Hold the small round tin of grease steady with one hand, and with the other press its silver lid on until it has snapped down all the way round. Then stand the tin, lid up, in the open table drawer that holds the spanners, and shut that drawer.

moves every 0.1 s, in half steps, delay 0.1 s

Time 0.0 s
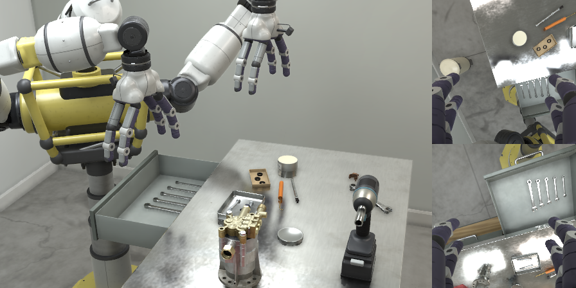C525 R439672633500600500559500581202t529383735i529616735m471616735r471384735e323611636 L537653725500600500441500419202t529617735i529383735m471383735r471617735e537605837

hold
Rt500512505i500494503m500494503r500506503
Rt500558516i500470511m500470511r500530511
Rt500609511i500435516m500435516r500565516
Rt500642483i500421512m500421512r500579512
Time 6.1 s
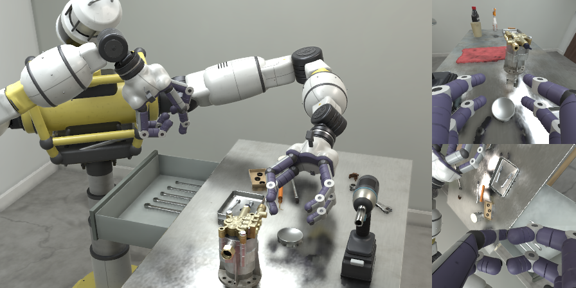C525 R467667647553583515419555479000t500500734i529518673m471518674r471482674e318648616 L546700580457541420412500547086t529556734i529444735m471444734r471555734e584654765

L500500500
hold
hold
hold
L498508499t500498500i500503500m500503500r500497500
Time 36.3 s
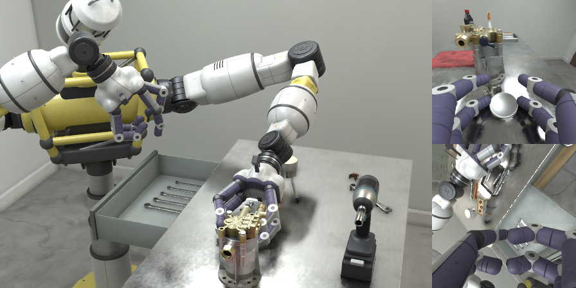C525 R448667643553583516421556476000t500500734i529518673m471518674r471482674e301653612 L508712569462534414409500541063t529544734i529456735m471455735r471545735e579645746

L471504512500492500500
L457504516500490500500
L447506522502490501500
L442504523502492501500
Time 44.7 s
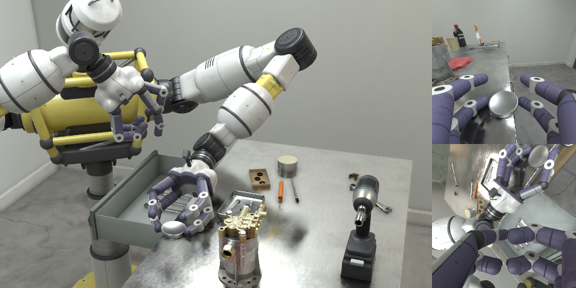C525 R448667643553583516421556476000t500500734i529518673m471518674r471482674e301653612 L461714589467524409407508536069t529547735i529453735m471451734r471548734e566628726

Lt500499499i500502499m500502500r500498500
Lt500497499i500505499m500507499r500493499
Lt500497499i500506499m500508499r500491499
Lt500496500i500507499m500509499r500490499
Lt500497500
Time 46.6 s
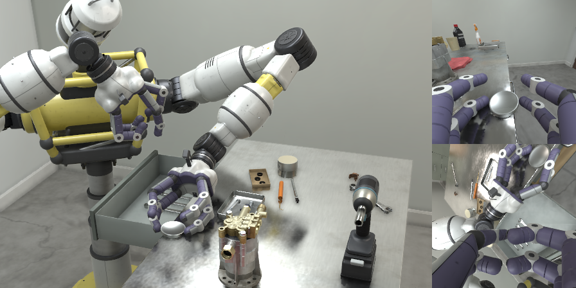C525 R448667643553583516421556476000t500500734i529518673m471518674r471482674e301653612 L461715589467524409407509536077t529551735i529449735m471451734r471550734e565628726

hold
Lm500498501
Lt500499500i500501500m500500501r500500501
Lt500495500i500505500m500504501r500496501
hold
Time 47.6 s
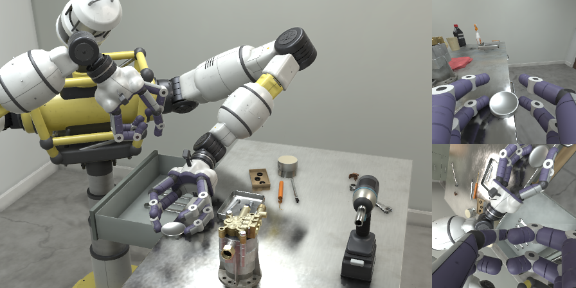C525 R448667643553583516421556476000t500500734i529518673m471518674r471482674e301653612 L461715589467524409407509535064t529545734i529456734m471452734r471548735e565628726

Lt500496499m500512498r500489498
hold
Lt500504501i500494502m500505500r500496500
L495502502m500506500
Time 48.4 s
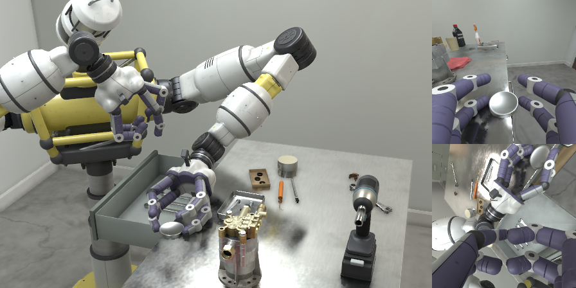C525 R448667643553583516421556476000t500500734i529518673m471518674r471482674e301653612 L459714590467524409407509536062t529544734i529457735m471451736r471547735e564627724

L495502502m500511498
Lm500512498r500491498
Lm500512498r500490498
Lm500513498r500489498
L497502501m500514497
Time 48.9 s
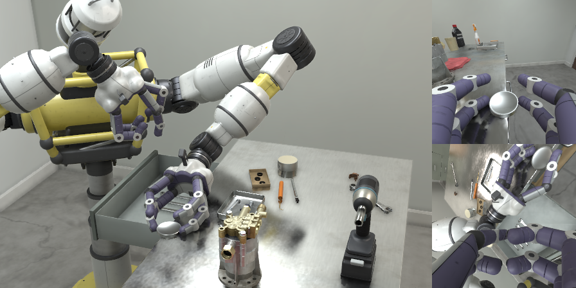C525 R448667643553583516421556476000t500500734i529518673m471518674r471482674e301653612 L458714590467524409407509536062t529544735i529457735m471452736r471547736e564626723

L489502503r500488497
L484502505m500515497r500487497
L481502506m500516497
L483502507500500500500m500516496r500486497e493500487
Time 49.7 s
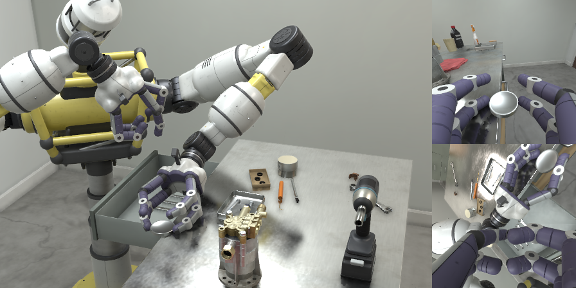C525 R448667643553583516420556476000t500500734i529518673m471518674r471482674e301653612 L453715592468524408407511535062t529544735i529457735m471452735r471547735e561625719

L497508501498500492500m500520495r500483496
L497508501498500492500
L497510501498500492500m500521495r500482496
L497510501498500492500m500522495r500481496
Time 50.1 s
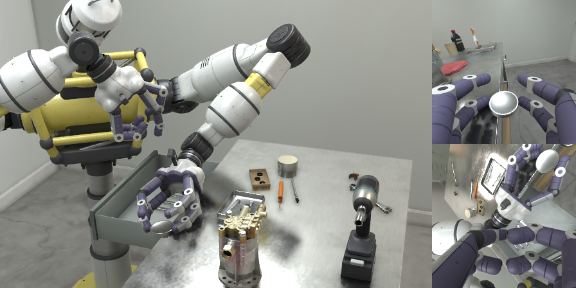C525 R448667643553583516421556476000t500500734i529518673m471518674r471482674e301653612 L452715592470523408408518535062t529544735i529457735m471453735r471547735e558623717

L497510501498500492500
Lm500523494r500480495
L500510500m500524494
Lr500479495
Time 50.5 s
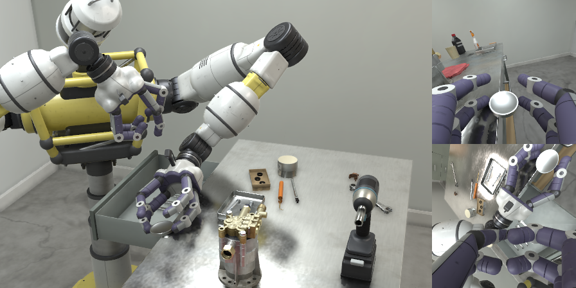C525 R448667643553583516421556476000t500500734i529518673m471518674r471482674e301653612 L452715592471523407409524535062t529544735i529457735m471453735r471547735e555621714

Lm500525494
Lr500478495
L500506500m500526494r500477495
L500504500m500527493
L497502501502500501500r500476494
L494504503m500528493
L489506503r500475494
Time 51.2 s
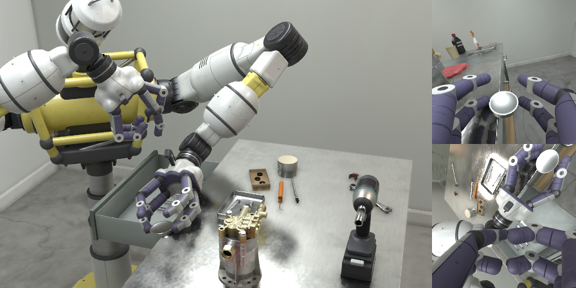C525 R448667643553583516421556476000t500500734i529518673m471518674r471482674e301653612 L451715592471523407409524535062t529544735i529457735m471453735r471547735e555620715

L486506504m500529492
L489506503500500500500m500530492r500474494
L494508503501500498500
L496508503499500497500m500531492r500473493
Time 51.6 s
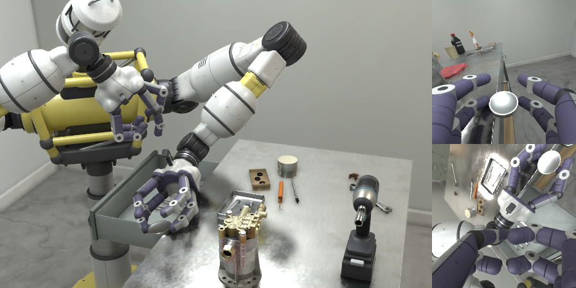C525 R448667643553583516421556476000t500500734i529518673m471518674r471482674e301653612 L449716593471523407409525534062t529544735i529457735m471453735r471546735e553619712

L496510503499500497500
L497512501499500497500m500532491r500473493
L497512501501500498500m500533491r500472493
L497512501501500498500m500534491
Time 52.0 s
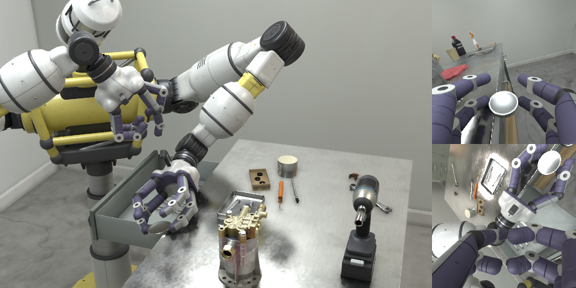C525 R448667643553583516421556476000t500500734i529518673m471518674r471482674e301653612 L449716593472522407410528534062t529544735i529457735m471452735r471546735e552619711

hold
Lm500535490r500471492
L500510500m500536490
Lr500470492
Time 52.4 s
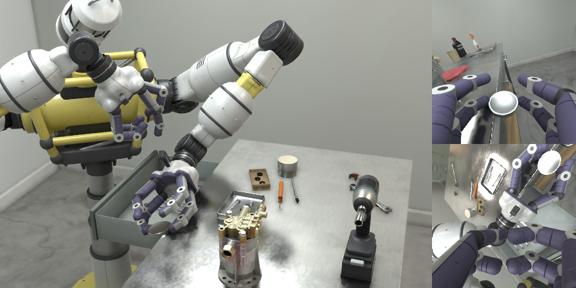C525 R448667643553583516421556476000t500500734i529518673m471518674r471482674e301653612 L449716593472522407411530534062t529544735i529457735m471452735r471546735e551618710

Lm500537489
L500508500
L503508499m500538489r500469492
hold
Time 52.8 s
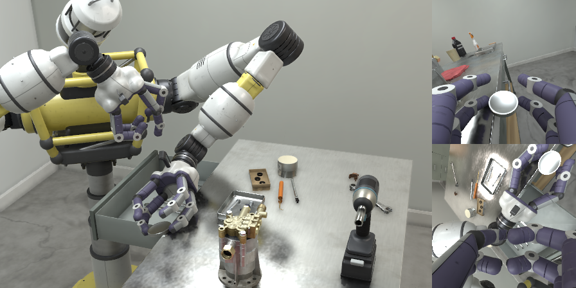C525 R448667643553583516421556476000t500500734i529518673m471518674r471482674e301653612 L449717593472523407411530534062t529544735i529457735m471453735r471546735e551618710

L504508497m500539488r500468491
L505508498
L505508498m500540488r500467491
Lr500466491
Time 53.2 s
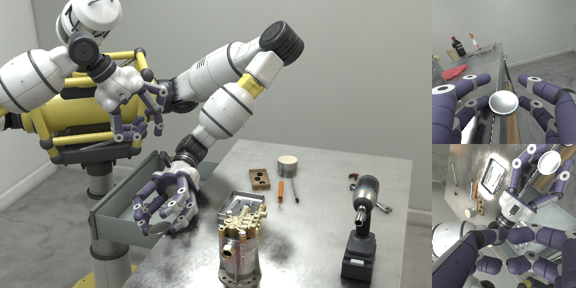C525 R448667643553583516421556476000t500500734i529518673m471518674r471482674e301653612 L449717593472523407411530534062t529544735i529457735m471454735r471547735e551619710

Lm500540488
Lm500540487r500465490
Lm500541487r500464490
L503502499r500464489
L503494499r500463489e508500511
L506488497503500504500m500542487r500462489e513500518
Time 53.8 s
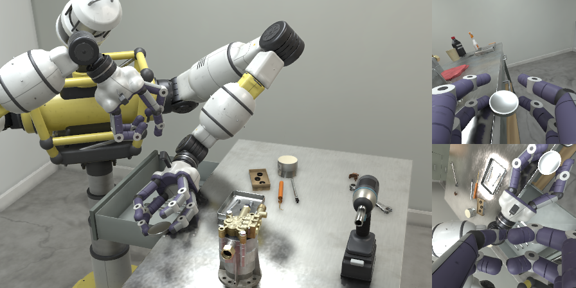C525 R448667643553583516421556476000t500500734i529518673m471518674r471482674e301653612 L450717593472523407411529534062t529544735i529457735m471454735r471547735e551619710

L509484496503500506500m500542486r500462488
L517482493503500511500r500461488
L527480492506502514500
L545472488507504517500m500543486r500460488
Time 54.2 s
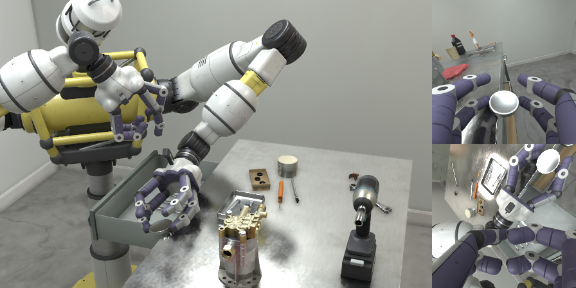C525 R448667643553583516421556476000t500500734i529518673m471518674r471482674e301653612 L451714592471524407409525534062t529544735i529457735m471454735r471547735e554619715

L559464488509506521500r500460487
L572464493509510521500r500459487
L579470502507514517500m500544485
L579478513504516514500r500458486e571580618
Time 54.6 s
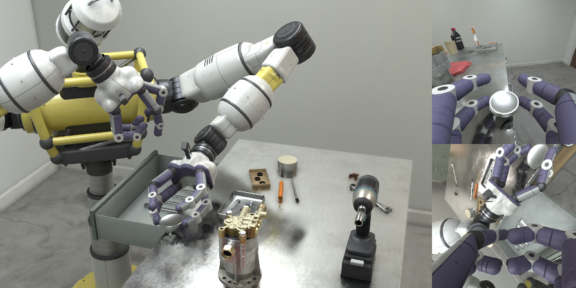C525 R448667643554583516421556476000t500500734i529518673m471518674r471482674e300653611 L462708590464525410409510539062t529544735i529457735m471454735r471547735e567625733

L574484522502516508500e559582609
L570488526502516505500m500545485r500457486e555596605
L566492529501516503500r500456485
L565496531499516502500
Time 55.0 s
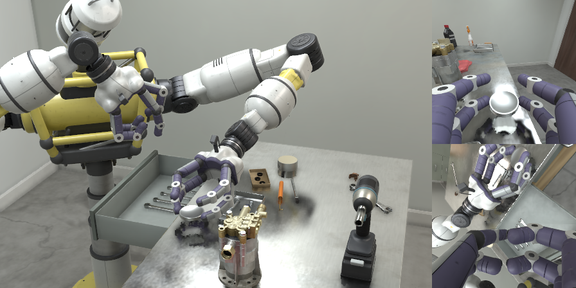C525 R448667643554583516421556476000t500500734i529518673m471518674r471482674e300653611 L478704595450525417414502552062t529544735i529456735m471454735r471547735e582648761

L566494533499518502500m500546484r500455485
L571496541499520502500r500455484e521616579
L583492549499522502500e511600576
L589488559497524501500m500547484r500454484
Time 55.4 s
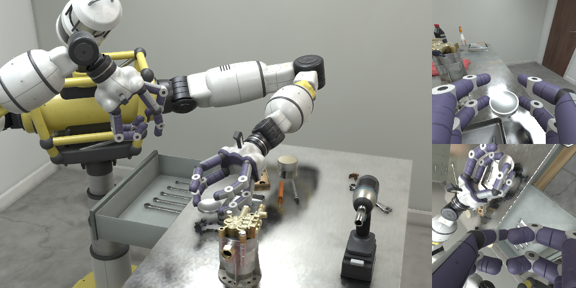C525 R448667643554583516421556476000t500500734i529518673m471518674r471482674e300653612 L490704602441525423421502562062t529544735i529456735m471454735r471547735e586666774

L589492566499522502500
L580494570499518502500m500547483r500453483
L575496577500514500500m500548483
L566498581500510500500r500452483
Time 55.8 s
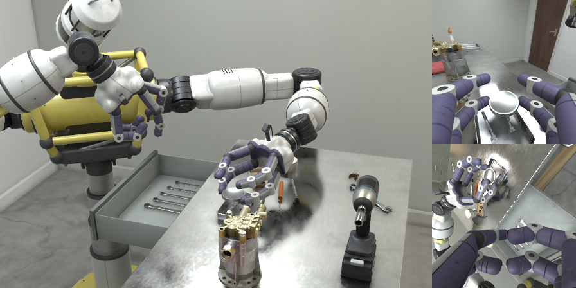C525 R448667643554583516421556476000t500500734i529518673m471518674r471482674e300653611 L510702619429524434433502574062t529544735i529456735m471454735r471547735e586687793

L563498586500508500500r500452482
L561500590500508500500m500549483
L561500590r500451482
L557500588502508501500m500549482e474558556
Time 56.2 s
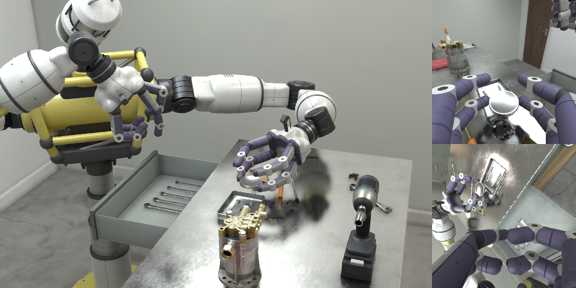C525 R448667643554583516421556476000t500500734i529518673m471518674r471482674e300653611 L524702638426524438436503577062t529544735i529456735m471454735r471547735e580705808

L559500589502508501500e474548548
L561498590502508501500r500450482e475542543
L559498589500508500500e476538537
L559500589500510500500e478532532
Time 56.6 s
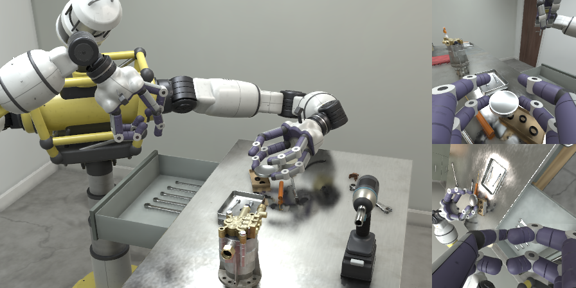C525 R448667643554583516421556476000t500500734i529518673m471518674r471482674e300653611 L536702658424524440438502579062t529544735i529456735m471454735r471547735e573716819

L561500590e479530527
L556500585502508501500e483518523
L552502580503508499500
L545506565
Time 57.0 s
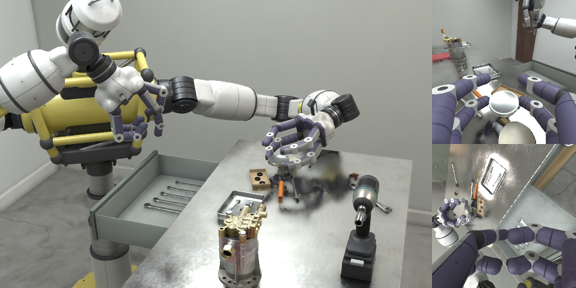C525 R448667643554583516421556476000t500500734i529518673m471518674r471482674e301653611 L547703675422524442441502581062t529544735i529456735m471454735r471547735e569722825

L536506551500506500500
L524504536e495516497
L515504519
L507502508
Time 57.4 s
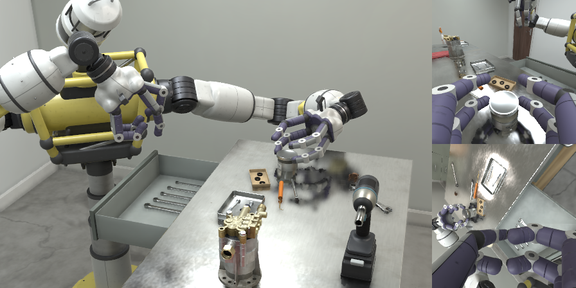C525 R448667643554583516421556476000t500500734i529518673m471518674r471482674e301653611 L555704687420523444443502582062t529544735i529456735m471454735r471547735e566727828

hold
L499498497501502498500
hold
hold
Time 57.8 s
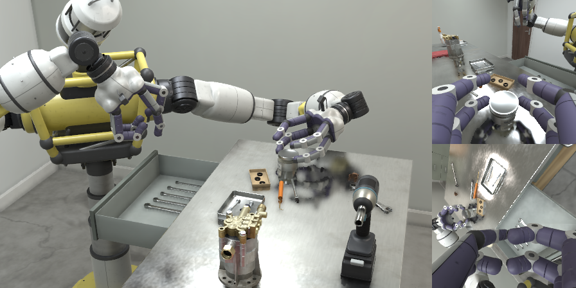C525 R448667643553583516421556476000t500500734i529518673m471518674r471482674e301653612 L556705688420524445444502583062t529544735i529456735m471454735r471547735e566727828

hold
L498504499
L499508497
L497510496
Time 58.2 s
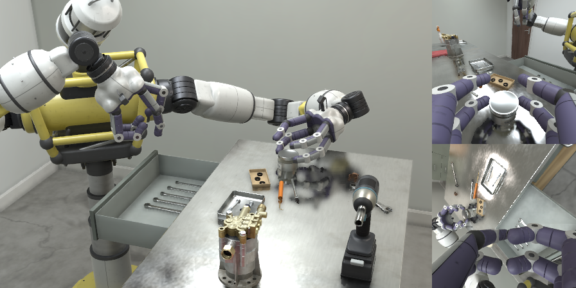C525 R448667643553583516421556476000t500500734i529518673m471518674r471482674e301653612 L556705688420524445444502583062t529544735i529456735m471454735r471547735e566727828

L497510496
L499506497
hold
hold
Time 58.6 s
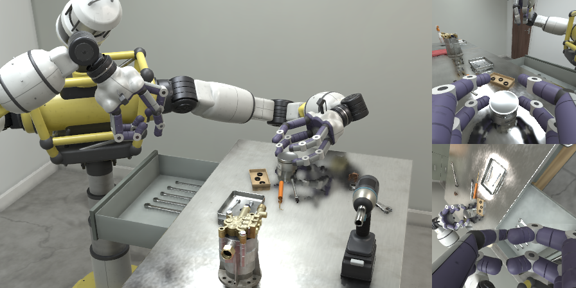C525 R448667643553583516421556476000t500500734i529518673m471518674r471482674e301653612 L556707687420524445444502583062t529544735i529456735m471454735r471547735e566728828

hold
L500504500
L500510500
L500512500
L500510500
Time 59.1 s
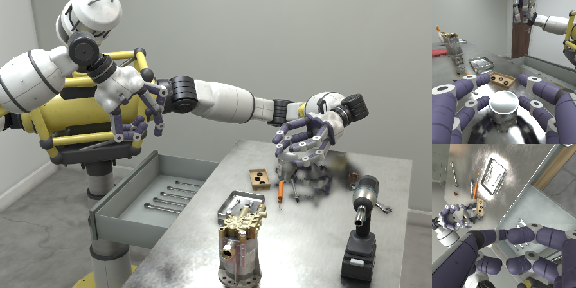C525 R448667643553583516421556476000t500500734i529518673m471518674r471482674e301653612 L556708687420524445444502583062t529544735i529456735m471454735r471547735e565728828

L500506500
hold
hold
Lt500510500i500490500m500540485r500459485
Lm500539486r500461486
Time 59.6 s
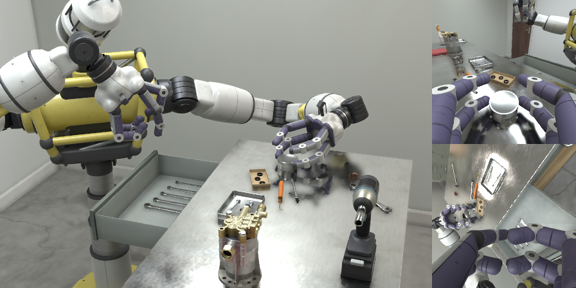C525 R448667643553583516421556476000t500500734i529518673m471518674r471482674e301653612 L556709687420524445444502583062t529544735i529456735m471454735r471547735e565728828

Lm500537486r500462486
Lm500536487r500463487
Lm500535487r500465487
Lm500534488r500466488
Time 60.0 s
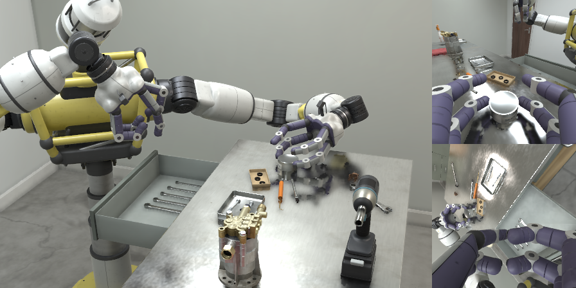C525 R448667643553583516421556476000t500500734i529518673m471518674r471482674e301653612 L556709687420524445444502583081t529553735i529447735m471453733r471546734e565728828

Lm500533489r500467489
Lm500532490r500468490
Lm500531491r500469490
Lm500530492r500471491
Lm500528492r500472492
Lm500527493r500473492
L498502499504500497500m500526493r500474493
L496508498508502489500m500525494r500475493
L495512497514504483500m500524494r500476494
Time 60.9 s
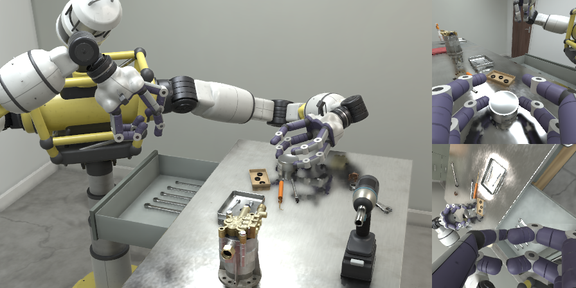C525 R448667643553583516421556476000t500500734i529518673m471518674r471482674e301653612 L556710687420526446444501583081t529553735i529447735m471453733r471547733e565728828

L495516497518506480500m500522495r500477495e523458487
L496518498513504484500t500495500i500505500m500506500r500494500e518464492
Lm500500501r500500501
Lt500495500i500505500m500499501r500501501
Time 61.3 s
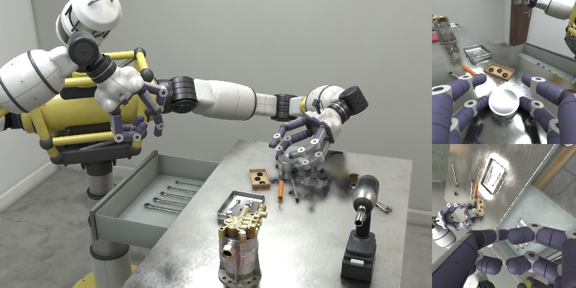C525 R448667643553583516421556476000t500500734i529518673m471518674r471482674e301653612 L555713687423540451447500585075t529550735i529450735m471454734r471546734e569721826

L500500500500500500500t500494500i500505500m500497501r500503501
Lt500499500i500501500m500499501r500501501
L500500500t500497499i500505499m500506499r500494499
Lt500493498i500511498m500513498r500487498
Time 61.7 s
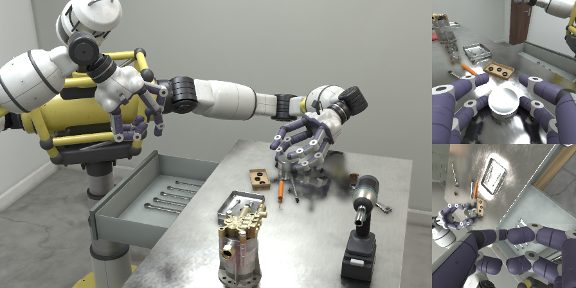C525 R448667643553583516421556476000t500500734i529518673m471518674r471482674e301653612 L555713687423540451447500585068t529546735i529453735m471452735r471549735e569721826

Lt500498500i500502500m500502500r500498500
Lt500496499i500505499m500506499r500493499
Lt500502501i500496501m500502500r500498500
Lm500503500r500497500
hold
Lm500504500r500496500
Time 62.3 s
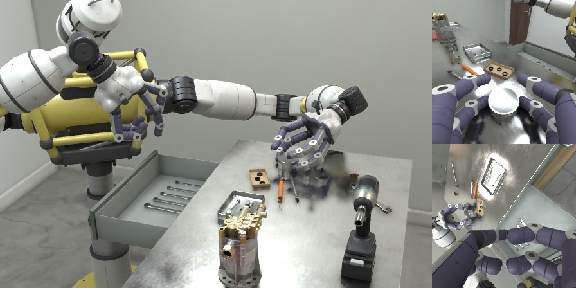C525 R448667643553583516421556476000t500500734i529518673m471518674r471482674e301653612 L555713687423540451447500585062t529543734i529456734m471454735r471546735e569721826

hold
Lm500505499
Lm500505499r500495499
Lm500506499
L498496499r500494499
L496486498m500506499
L488474493500502500500m500507499r500494499
L474464488r500493499
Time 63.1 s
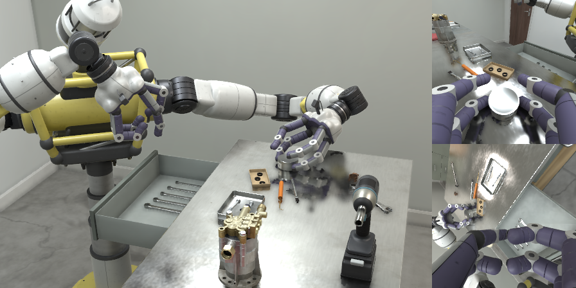C525 R448667643553583516421556476000t500500734i529518673m471518674r471482674e301653612 L554711687423540451447500585062t529543734i529456734m471454735r471546735e570720825

R504502502 L459462480500504500500
R510506503 L444462472500508500500m500507499e518472480
R524512506 L430470462500510500500m500508499r500492498e521466473
R537518511 L416482454500512500500e523466467
